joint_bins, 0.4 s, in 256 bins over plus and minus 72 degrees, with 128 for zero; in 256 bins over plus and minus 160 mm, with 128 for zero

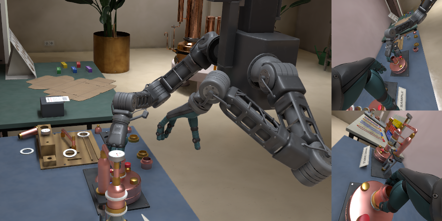R joints 39 20 -53 97 46 -67 -6, 514 31 140, 3 -1 -100, 50 87 1, 40, tips 15 19 124, 24 73 125, 6 74 125, -10 43 56. L joints 4 57 16 131 89 -91 -18, 390 300 332, 0 0 -100, -58 82 0, 96, tips 15 12 123, 21 -106 124, 4 -106 125, -13 -107 122. Torso joints 348. Base. Camera 839 1359 851, -33 -88 -35, -94 33 5

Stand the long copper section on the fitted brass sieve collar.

128 128 128 128 128 128 128 161 128 115 128 128 141 128 128 142 128 128 126 131 128 128 128 128 128 128 128 255 128 128 128 128 128 128 128 128 128 128 128 128 128 128 128 128
